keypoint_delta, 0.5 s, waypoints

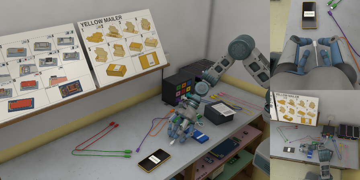R 185 810 1045, -52 72 -45, -8 48 87, 47, tips 0 -26 157, 26 0 158, 0 41 162, -41 0 161. Base. Camera 854, -1 47 88, 100 1 0

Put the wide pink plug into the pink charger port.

R507486506499507513502493488t500500500i500500500m500486496r515500497 B500500500
